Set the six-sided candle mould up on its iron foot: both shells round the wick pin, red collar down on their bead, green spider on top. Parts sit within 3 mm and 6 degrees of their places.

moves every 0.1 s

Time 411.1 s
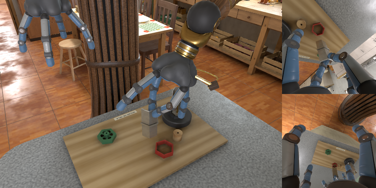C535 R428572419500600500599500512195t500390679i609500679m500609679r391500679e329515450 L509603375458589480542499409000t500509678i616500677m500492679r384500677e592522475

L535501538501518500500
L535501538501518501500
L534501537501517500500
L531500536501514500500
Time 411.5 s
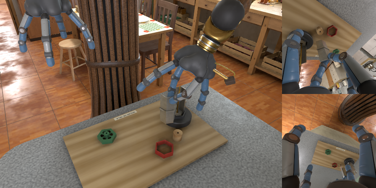C535 R428572419500600500599500512195t500390679i609500679m500609679r391500679e329515450 L524603391454589491518499402000t500509678i616500677m500492679r384500677e604527488

L527500533501510500500
L523500528501506500500
L518500523501504500500
L512500517
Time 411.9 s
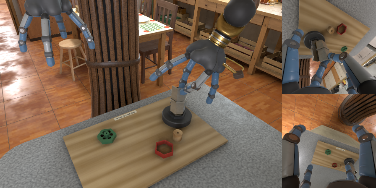C535 R428572419500600500599500512195t500390679i609500679m500609679r391500679e330515450 L534603403454588495510499401000t500509678i616500677m500492679r384500677e611528499

L508499511
L503499506
hold
hold
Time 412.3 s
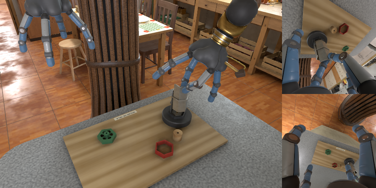C535 R428572419500600500599500512195t500390679i609500679m500609679r391500679e330515450 L535604404454588495510500400000t500509678i616500677m500492679r384500677e612528502

L499499501501500500500
hold
hold
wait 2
L498498501
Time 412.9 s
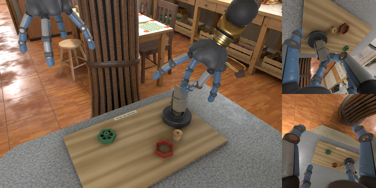C535 R428572419500600500599500512195t500390679i609500679m500609679r391500679e330515450 L535604404454588496510501400000t500509678i616500677m500492679r384500677e612528502

hold
hold
L499499501
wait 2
L499501502
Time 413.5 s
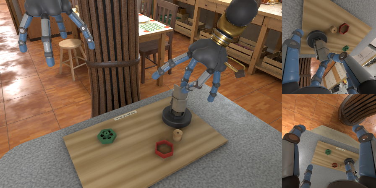C535 R428572419500600500599500512195t500390679i609500679m500609679r391500679e330515450 L535604404454588496510501400000t500509678i616500677m500492679r384500677e612528501

L499503502500501500500
L498505504501502501500
L498506505502502502500
L498507505502501502500
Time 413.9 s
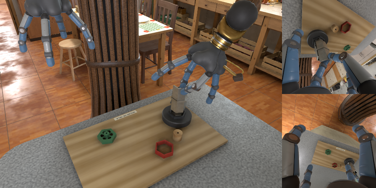C535 R428572419500600500599500512195t500390679i609500679m500609679r391500679e330515450 L534606406452588499507503400000t500509678i616500677m500492679r384500677e612530501

L499507504502501501500
L499505502
L499503501
hold
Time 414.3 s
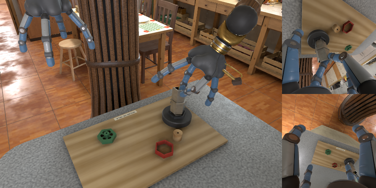C535 R428572419500600500599500512195t500390679i609500679m500609679r391500679e330515450 L534609406451587500507504400000t500509678i616500677m500492679r384500677e612532501

hold
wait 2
L499501501500500499500
L499503501
L499504502
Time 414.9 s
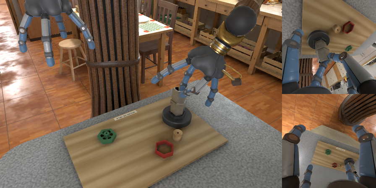C535 R428572419500600500599500512195t500390679i609500679m500609679r391500679e330515450 L534610406452588500507504400000t500509678i616500677m500492679r384500677e612532500

L499504502
L499504501
L499503501
L499503501
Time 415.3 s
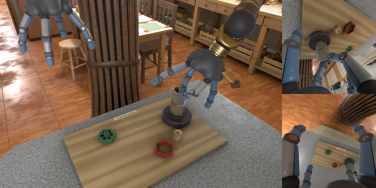C535 R428572419500600500599500512195t500390679i609500679m500609679r391500679e330515450 L534612406452588501507504400000t500509678i616500677m500492679r384500677e612534500

L499502501
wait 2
L500500501t500494497m500509495
Lt500499500m500501500
Lt500501500m500499500
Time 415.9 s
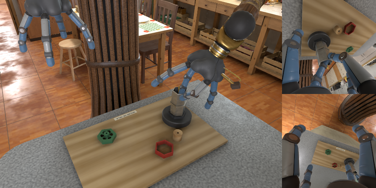C535 R428572419500600500599500512195t500390679i609500679m500609679r391500679e330515450 L535613406452588500507504400000t500509679i616500677m499491679r384500677e612534500

Lt500502500m500498500
Lt500502499m500498499
Lt500503499m500497499
Lt500505500i512500493m501494500r488500493
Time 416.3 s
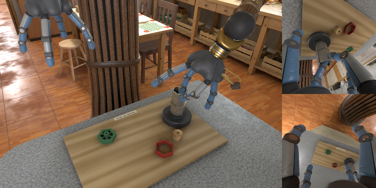C535 R428572419500600500599500512195t500390679i609500679m500609679r391500679e330515450 L535613406452588501507504400003t500512678i616500677m499489678r384500677e612534500

Li517500491m501493500r481500490
Lt500502501i523500485m501494501r480500488
Li518500488m500495501r484500489
Li513500490r490500491
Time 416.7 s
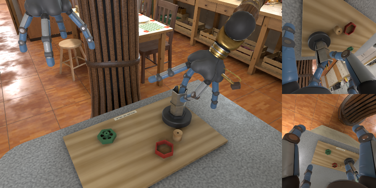C535 R428572419500600500599500512195t500390679i609500679m500609679r391500679e330515450 L535613406452588500507504400012t500516679i638500664m501484678r365500667e612534500

L498499500i507500494m499496502r489500490
L498499499r491500492
L499499499i503500497r493500494
Li503500497m498498502
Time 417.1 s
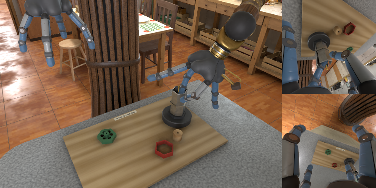C535 R428572419500600500599500512195t500390679i609500679m500609679r391500679e330515450 L535613405452588501507504400013t500516679i641500662m501483679r359500662e611534500

Li503500497r495500496
L499497501i503500497m498499501
L498492501i503500497m498499501
L498485501i503500497m498500500
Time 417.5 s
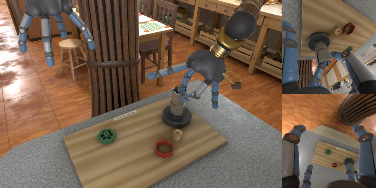C535 R428572419500600500599500512195t500390679i609500679m500609679r391500679e330515450 L535612405452588500507504400014t500516679i640500663m501482680r354500658e611533500

L499480501i506500494
L499478501i507500494m498500500
L499479501m498500500
L499485501i503500497m500501500
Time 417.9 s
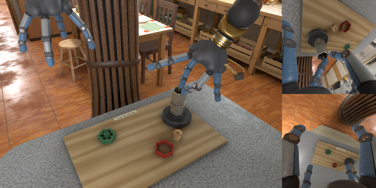C535 R428572419500600500599500512195t500390679i609500679m500609679r391500679e330515450 L535603405452588500507504400013t500516679i643500660m499483679r354500657e611529500

L499493501i503500497
Lm501501499
hold
Li505500496
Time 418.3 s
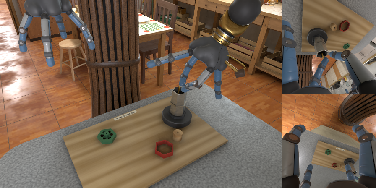C535 R428572419500600500599500512195t500390679i609500679m500609679r391500679e330515450 L535601405452588500507504400012t500516679i643500661m499484679r354500657e611528500

L498496500t500506500m501495500
L497491498500500499500t500511500i503500497m501489500
L492492489500499497500t500516500m500484500
L485500476500496494500t500517500m500482501
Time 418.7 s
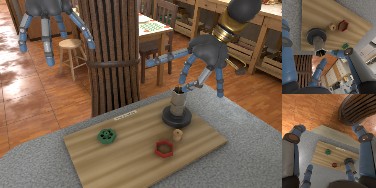C535 R428572419500600500599500512195t500390679i609500679m500609679r391500679e330515450 L533599403453588500507504400031t500526679i646500657m500475678r354500657e610526497

L479511466500493489500t500517500m500481501
L475519462501490484500t500515500m500483501
L474525461501489481500m500489500
L475528463502488480500
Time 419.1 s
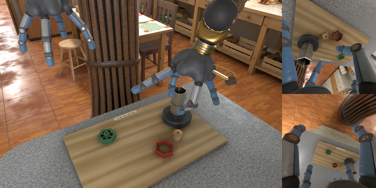C535 R428572419500600500599500512195t500390679i609500679m500609679r391500679e330515450 L525608386473596498521504402071t500545679i646500657m500455679r354500657e594519478

L477530466502489482500
L481531470502490483500
L486531478501492487500
L491528486500495492500
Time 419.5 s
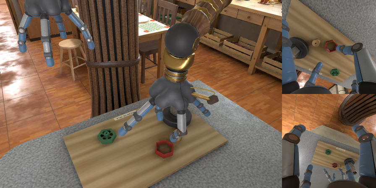C535 R428572419500600500599500512195t500390679i609500679m500609679r391500679e330515450 L517621373496600500536502407074t500547679i646500657m500453679r354500657e572520459

L497523494500498495500
L499516499
L500508501
hold
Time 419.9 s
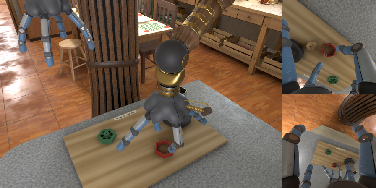C535 R428572419500600500599500512195t500390679i609500679m500609679r391500679e330515450 L516629371500600501538501407074t500547679i646500657m500453679r354500657e567524456

hold
hold
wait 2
L501500501
hold
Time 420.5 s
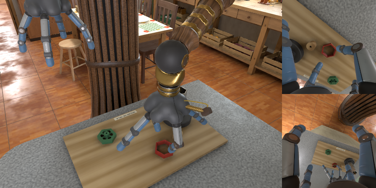C535 R428572419500600500599500512195t500390679i609500679m500609679r391500679e329515450 L516629371500600501537500407074t500547679i646500657m500453679r354500657e567524456

hold
hold
L501503501
L501507501
L501513501499500501500
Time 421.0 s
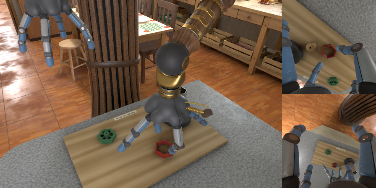C535 R428572419500600500599500512195t500390679i609500679m500609679r391500679e329515450 L516631371500600501538500407074t500547679i646500657m500453679r354500657e567525456

L501518501
L502519501
L500515501
L500510502
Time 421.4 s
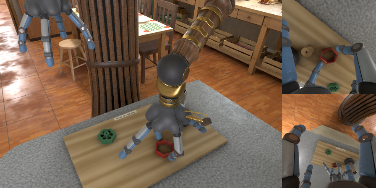C535 R428572419500600500599500512195t500390679i609500679m500609679r391500679e330515450 L517639371499600500537500407074t500547679i646500657m500453679r354500657e567530455

L500506502
hold
hold
hold
Lt500497500m500502500
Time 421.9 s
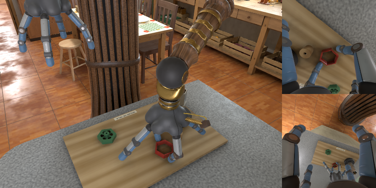C535 R428572419500600500599500512195t500390679i609500679m500609679r391500679e329515450 L517640371499600500537500407073t500547679i646500657m500454679r354500657e567531455

Lt500495500m500505500
hold
Lt500495500m500505500
Lt500495500m500505500
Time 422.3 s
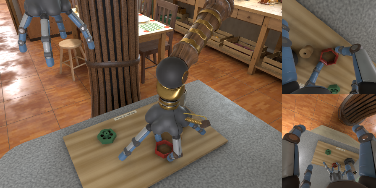C535 R428572419500600500599500512195t500390679i609500679m500609679r391500679e330515450 L517640371499600500537500407063t500541679i646500657m500459679r354500657e567531455

Lt500495500m500505500
Lt500495500m500505500
Lt500495500m500505500
Lt500497499i499500501m500504499r501500501
Lt500493497i494500505m500511496r504500503
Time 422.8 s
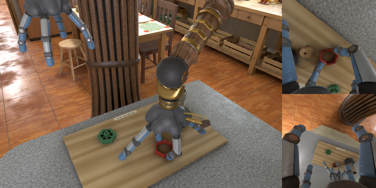C535 R428572419500600500599500512195t500390679i609500679m500609679r391500679e330515450 L517640371499600500537500407056t500537679i646500658m500462679r354500658e567531455

Lt500489494i493500506m500517492r507500506
Lt500488494i492500506m500518492r508500506
Lt500488495i492500506m500519492r508500506
Li492500506m500518493r508500506
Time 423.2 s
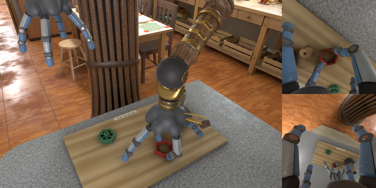C535 R428572419500600500599500512195t500390679i609500679m500609679r391500679e330515450 L517640371499600500537500407053t500536678i636500665m500463678r364500665e567531455

Li492500505r508500505
Li492500505r508500505
Li492500505r508500505
Li492500505r508500505
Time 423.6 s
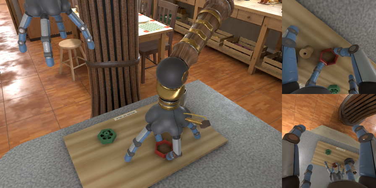C535 R428572419500600500599500512195t500390679i609500679m500609679r391500679e330515450 L517640371499600500537500407053t500536678i627500671m500463678r373500671e567531455

Li491500505r509500505
Li491500504r508500504
L500494501
L500486501i496500502r505500502
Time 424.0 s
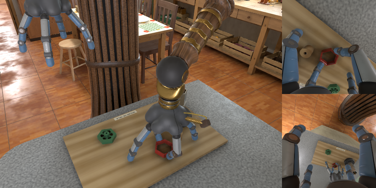C535 R428572419500600500599500512195t500390679i609500679m500609679r391500679e329515450 L517639371499600500537500407053t500536678i617500676m500463678r382500676e567530455

L501472503
L502460507500501500500
L505452514500504500500
L509450523500507500500
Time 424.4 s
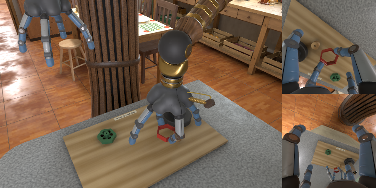C535 R428572419500600500599500512195t500390679i609500679m500609679r391500679e329515450 L518622375500600499534499406053t500536678i616500677m500463678r384500677e571520459

L512453531500509500500
L514458537501509500500
L516464541501509500500
L517469544501509501500
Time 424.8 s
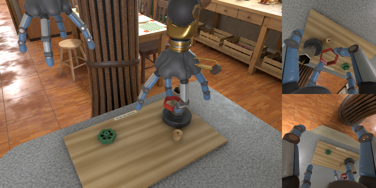C535 R428572419500600500599500512195t500390679i609500679m500609679r391500679e329515450 L525604391500600498520498402053t500536678i616500677m500463678r384500677e583505471

L517475543502509501500
L516481541502507500500e522490527
L514489536502505500500e524507523
L511497531501504500500e523515519
